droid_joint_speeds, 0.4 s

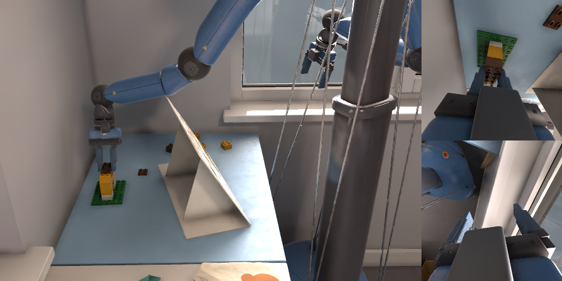R joints -13 -36 143 0 -93 -73, 260 -174 993, 24 6 -97, 97 -7 24, 94. L joints 47 26 48 -21 -80 -70, 336 610 827, -32 18 -93, -47 -88 0, 31. Torso joints 804. Base. Camera -887 974 1570, 75 -46 -47, -53 -85 -1

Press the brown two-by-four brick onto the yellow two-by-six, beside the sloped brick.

[-0.02, 0.01, 0.00, -0.01, -0.01, 0.02, 0.00, 0.00, 0.06, -0.18, -0.01, 0.11, 0.04, 0.78, -0.001, 0.000, 0.000, 0.000]
